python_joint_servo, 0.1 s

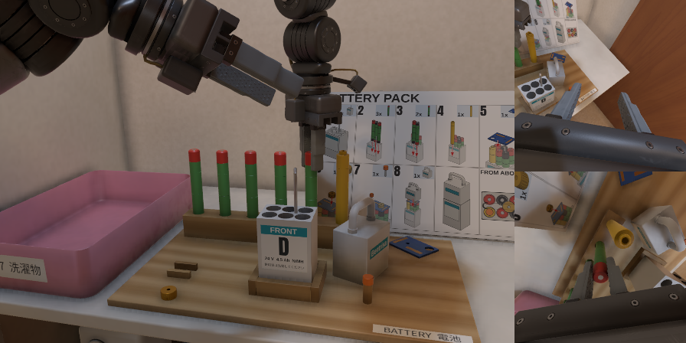R joints 86 24 -127 67 -53 11 17, 600 -300 969, 0 0 -100, -86 -51 0, 21. L joints 23 -6 -71 115 -26 -65 56, 291 -249 1129, 28 -82 -50, -87 -44 22, 60. Torso joints 945. Camera -197 -267 1178, 96 8 -27, 7 -100 -4
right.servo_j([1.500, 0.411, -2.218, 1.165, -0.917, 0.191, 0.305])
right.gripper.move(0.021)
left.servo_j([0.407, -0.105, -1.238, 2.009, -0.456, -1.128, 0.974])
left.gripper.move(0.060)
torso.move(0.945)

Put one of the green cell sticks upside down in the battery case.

right.servo_j([1.563, 0.450, -2.170, 1.237, -0.989, 0.194, 0.274])
right.gripper.move(0.000)
left.servo_j([0.407, -0.103, -1.243, 2.011, -0.447, -1.129, 0.969])
